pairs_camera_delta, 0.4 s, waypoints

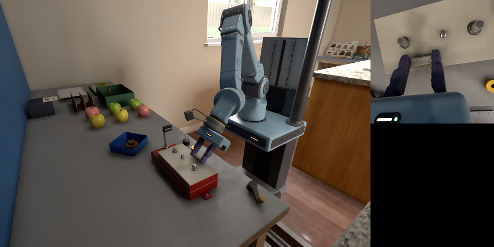R 31 92 614, -55 83 -2, -55 -34 76, 35. Camera 1214, -1 -91 -42

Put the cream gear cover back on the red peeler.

position x=+0 y=-8 z=+2 grip=+6
